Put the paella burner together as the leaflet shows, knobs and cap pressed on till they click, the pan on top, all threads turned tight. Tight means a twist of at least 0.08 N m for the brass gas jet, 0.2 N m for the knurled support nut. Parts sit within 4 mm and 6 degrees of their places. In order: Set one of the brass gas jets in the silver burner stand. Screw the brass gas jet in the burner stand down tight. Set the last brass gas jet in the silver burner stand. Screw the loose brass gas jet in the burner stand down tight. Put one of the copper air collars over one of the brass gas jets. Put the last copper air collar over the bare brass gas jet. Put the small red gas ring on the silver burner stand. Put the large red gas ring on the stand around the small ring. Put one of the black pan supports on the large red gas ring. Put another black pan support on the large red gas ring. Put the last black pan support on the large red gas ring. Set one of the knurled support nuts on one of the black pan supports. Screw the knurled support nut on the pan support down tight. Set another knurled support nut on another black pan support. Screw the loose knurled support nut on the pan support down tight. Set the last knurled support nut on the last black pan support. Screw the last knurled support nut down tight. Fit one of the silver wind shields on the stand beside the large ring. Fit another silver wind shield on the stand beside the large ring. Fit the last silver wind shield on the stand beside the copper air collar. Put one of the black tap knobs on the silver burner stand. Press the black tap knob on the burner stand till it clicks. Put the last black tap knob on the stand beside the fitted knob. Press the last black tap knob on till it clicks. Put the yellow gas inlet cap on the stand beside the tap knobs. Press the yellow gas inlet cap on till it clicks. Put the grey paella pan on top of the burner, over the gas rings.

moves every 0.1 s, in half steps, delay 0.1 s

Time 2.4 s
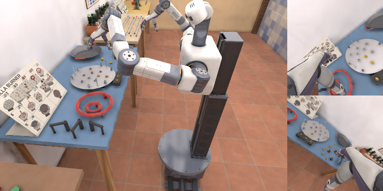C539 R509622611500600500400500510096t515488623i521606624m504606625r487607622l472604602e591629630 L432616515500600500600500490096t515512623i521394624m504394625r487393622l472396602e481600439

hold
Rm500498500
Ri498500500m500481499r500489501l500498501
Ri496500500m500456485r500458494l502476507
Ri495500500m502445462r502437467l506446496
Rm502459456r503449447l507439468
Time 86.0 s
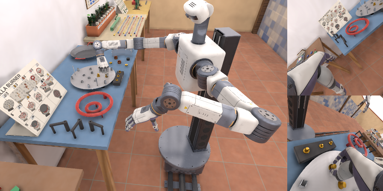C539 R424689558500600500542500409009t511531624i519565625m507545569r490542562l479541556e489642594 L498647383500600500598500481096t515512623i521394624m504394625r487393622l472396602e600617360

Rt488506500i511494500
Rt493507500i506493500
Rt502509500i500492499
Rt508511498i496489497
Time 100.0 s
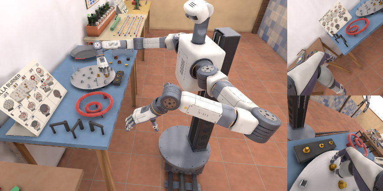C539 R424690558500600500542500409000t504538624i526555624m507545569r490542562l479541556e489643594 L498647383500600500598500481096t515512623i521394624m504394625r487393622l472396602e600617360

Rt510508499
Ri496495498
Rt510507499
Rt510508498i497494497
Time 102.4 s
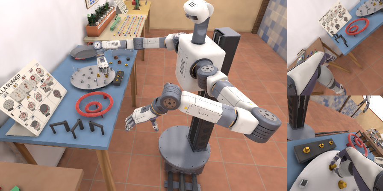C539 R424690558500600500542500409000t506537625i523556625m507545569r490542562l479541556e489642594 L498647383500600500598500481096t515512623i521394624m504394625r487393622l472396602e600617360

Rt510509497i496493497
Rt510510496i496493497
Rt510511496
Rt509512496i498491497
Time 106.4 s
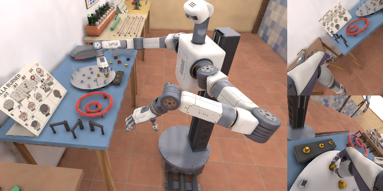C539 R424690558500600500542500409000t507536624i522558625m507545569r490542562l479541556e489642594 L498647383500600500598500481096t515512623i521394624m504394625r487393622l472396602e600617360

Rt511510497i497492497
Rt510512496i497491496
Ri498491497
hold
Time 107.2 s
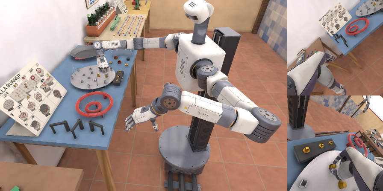C539 R424690558500600500542500409009t516531624i515565625m507545569r490542562l479541556e489642594 L498647383500600500598500481096t515512623i521394624m504394625r487393622l472396602e600617360

Rt489501500i509499500
Rt487505500i512495500
Rt491507500i508493500
Rt498508499i502492499
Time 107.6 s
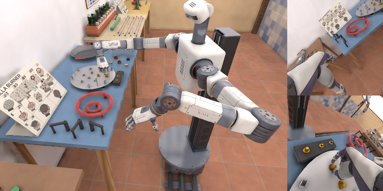C539 R424690558500600500542500409001t503536625i528560625m507545569r490542562l479541556e489643594 L498647383500600500598500481096t515512623i521394624m504394625r487393622l472396602e600617360

Rt506510499i497490498
Rt509511498i495489497
Rt510508499i496494498
hold
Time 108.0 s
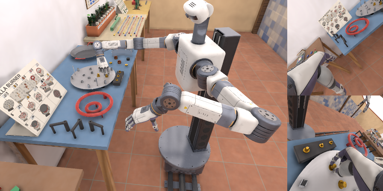C539 R424690558500600500542500409000t505539624i524555625m507545569r490542562l479541556e489642594 L498647383500600500598500481096t515512623i521394624m504394625r487393622l472396602e600617360

Rt510507498i496495497
Rt510508498
Rt511509497i496494497
Ri496493497
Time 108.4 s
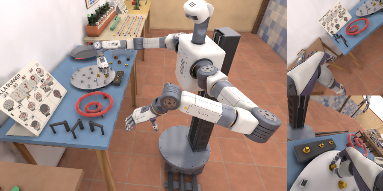C539 R424690558500600500542500409000t508536625i522558625m507545569r490542562l479541556e489642594 L498647383500600500598500481096t515512623i521394624m504394625r487393622l472396602e600617360

Rt510511496i496492497
Rt509512496
Rt508512496
Rt503500499i498501500
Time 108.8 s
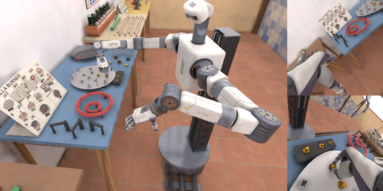C539 R424690558500600500542500409003t514535625i516560625m507545569r490542562l479541556e489643594 L498647383500600500598500481096t515512623i521394624m504394625r487393622l472396602e600617360

Rt502497499i498504500
Rt501496500i499505500
R500502500t497497500i502504500
Rt492500500i507501500
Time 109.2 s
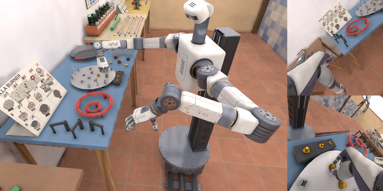C539 R424690558500600500542500409009t515531624i516565625m507545569r490542562l479541556e489643594 L498647383500600500598500481096t515512623i521394624m504394625r487393622l472396602e600617360

Rt488504500i511497500
Rt489506500i511494500
Rt495508499i505493499
Rt503509499i499491498
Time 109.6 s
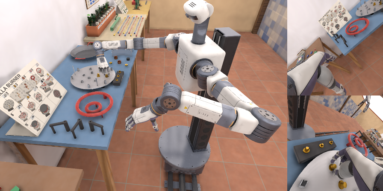C539 R424690558500600500542500409000t503537624i528559625m507545569r490542562l479541556e489643594 L498647383500600500598500481096t515512623i521394624m504394625r487393622l472396602e600617360

Rt508511498i494489497
Rt511508499i495492498
hold
Ri497495498
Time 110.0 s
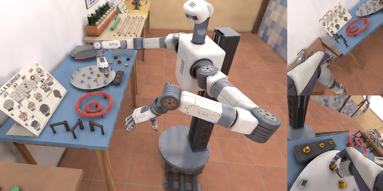C539 R424690558500600500542500409000t506538625i524556625m507545569r490542562l479541556e489643594 L498647383500600500598500481096t515512623i521394624m504394625r487393622l472396602e600617360

Rt510508498
Ri496494497
Rt510510497i496493497
Rt509511496i496492497
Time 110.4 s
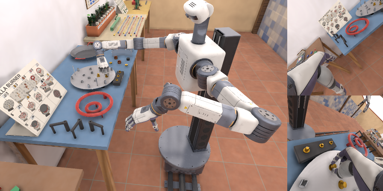C539 R424690558500600500542500409002t511535625i520559625m507545569r490542562l479541556e489643594 L498647383500600500598500481096t515512623i521394624m504394625r487393622l472396602e600617360

Rt508512496i497491497
hold
Rt501500499i498501500
Rt500498499i499503500
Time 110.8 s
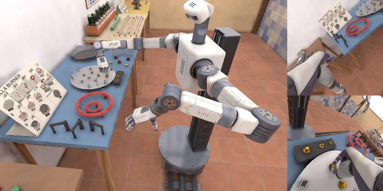C539 R424690558500600500542500409003t517535625i516560625m507545569r490542562l479541556e489643594 L498647383500600500598500481096t515512623i521394624m504394625r487393622l472396602e600617360

Rt500496499i499505499
Rt498497500i500504500
Rt493499500i505502500
Rt489502500i510498500
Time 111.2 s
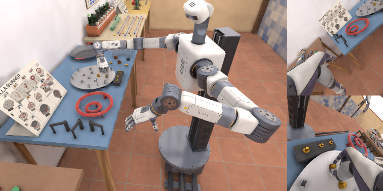C539 R424690558500600500542500409009t512531624i518565625m507545569r490542562l479541556e489643594 L498647383500600500598500481096t515512623i521394624m504394625r487393622l472396602e600617360

Rt488506500i512495500
Rt492507500i507494500
Rt500508500i501492499
Rt507510499i496490498
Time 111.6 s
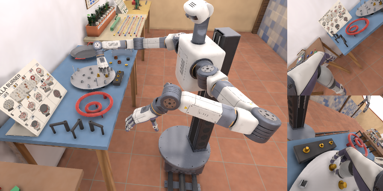C539 R424690558500600500542500409000t503538625i527557625m507545569r490542562l479541556e489643594 L498647383500600500598500481096t515512623i521394624m504394625r487393622l472396602e600617360

Rt510511498i495489497
Rt510507499i496494498
hold
Rt510507498i497494497
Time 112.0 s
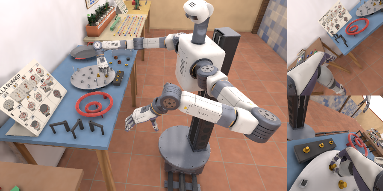C539 R424690558500600500542500409000t506538625i524556625m507545569r490542562l479541556e489643594 L498647383500600500598500481096t515512623i521394624m504394625r487393622l472396602e600617360

Rt510508497i496494497
Rt511509497
Rt511510497i496493497
Rt510511496i497492496
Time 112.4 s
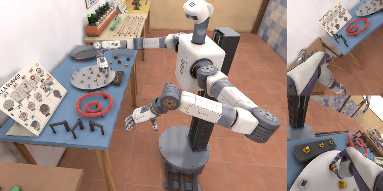C539 R424690558500600500542500409002t510535625i520559625m507545569r490542562l479541556e489643594 L498647383500600500598500481096t515512623i521394624m504394625r487393622l472396602e600617360

Rt509512496i497491497
hold
Rt504499499i499502500
Rt502496500i499505500
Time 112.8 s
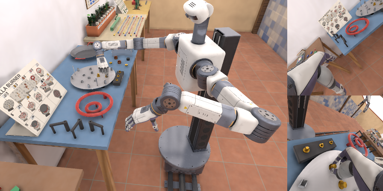C539 R424690558500600500542500409005t515533624i516561625m507545569r490542562l479541556e489643594 L498647383500600500598500481096t515512623i521394624m504394625r487393622l472396602e600617360

hold
Rt496498500i503503500
Rt491501500i508500500
Rt488504500i512496500
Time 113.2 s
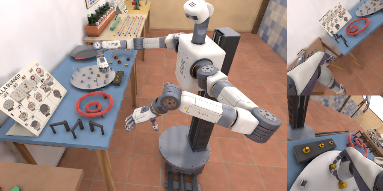C539 R424690558500600500542500409008t509532624i521565625m507545569r490542562l479541556e489643594 L498647383500600500598500481096t515512623i521394624m504394625r487393622l472396602e600617360

Rt490506500i510494500
Rt497508499i504493499
Rt504510499i497491498
Rt508511498i494489497
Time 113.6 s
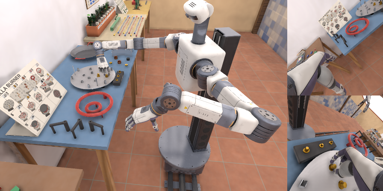C539 R424690558500600500542500409000t503538624i527557624m507545569r490542562l479541556e489643594 L498647383500600500598500481096t515512623i521394624m504394625r487393622l472396602e600617360

Rt510508499i495493498
Rt510507499
hold
Rt510508498i497494498
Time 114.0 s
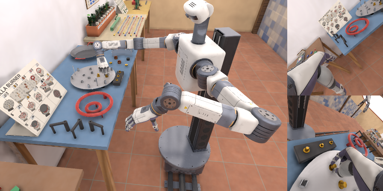C539 R424690558500600500542500409000t506537625i523556625m507545569r490542562l479541556e489643594 L498647383500600500598500481096t515512623i521394624m504394625r487393622l472396602e600617360

Rt510509497i496494497
Rt511510497i496493497
Rt511511496i497492496
Ri498491497
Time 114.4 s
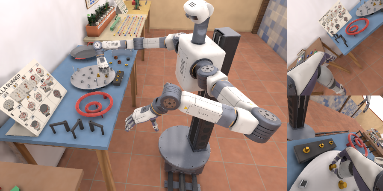C539 R424690558500600500542500409002t511535625i519559625m507545569r490542562l479541556e489643594 L498647383500600500598500481096t515512623i521394624m504394625r487393622l472396602e600617360

Rt508512496
Rt504500499i498501500
Rt503498500i498504500
Rt502496500i498505500
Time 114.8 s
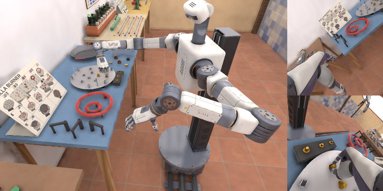C539 R424690558500600500542500409005t516533625i516562625m507545569r490542562l479541556e489643594 L498647383500600500598500481096t515512623i521394624m504394625r487393622l472396602e600617360

Rt498497500i501504500
Rt492499500i506501500
Rt488503500i511497500
Rt488506500i511494500
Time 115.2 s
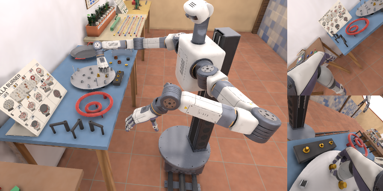C539 R424690558500600500542500409008t509531625i522564625m507545569r490542562l479541556e489643594 L498647383500600500598500481096t515512623i521394624m504394625r487393622l472396602e600617360

Rt494507499i506494499
Rt501509499i499492499
Rt508511498i495490497
Rt510511498i495489497
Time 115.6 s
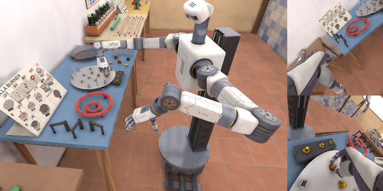C539 R424690558500600500542500409000t504539624i525555625m507545569r490542562l479541556e489643594 L498647383500600500598500481096t515512623i521394624m504394625r487393622l472396602e600617360

Rt510507499i497494498
Ri497494498
Rt510507498i496494497
Rt510509497i496494497
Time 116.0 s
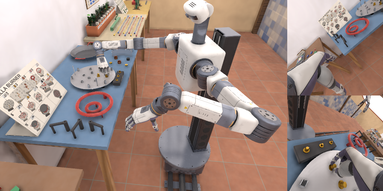C539 R424690558500600500542500409000t507536625i523557625m507545569r490542562l479541556e489643594 L498647383500600500598500481096t515512623i521394624m504394625r487393622l472396602e600617360

Rt510510497i496493497
Rt510511496i496492496
hold
Rt508512496i498491497
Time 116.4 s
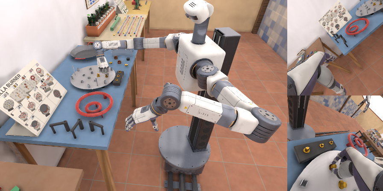C539 R424690558500600500542500409002t514535625i518560625m507545569r490542562l479541556e489643594 L498647383500600500598500481096t515512623i521394624m504394625r487393622l472396602e600617360

hold
Rt501498499i499502500
Rt500495500i499505500
R500502500t498495500
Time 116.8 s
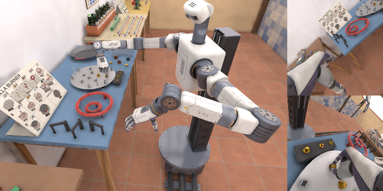C539 R424690558500600500542500409007t517532624i516563625m507545569r490542562l479541556e489643594 L498647383500600500598500481096t515512623i521394624m504394625r487393622l472396602e600617360

Rt494498500i504503500
Rt489502500i509499500
Rt487505500i511495500
Rt491507500i508494500
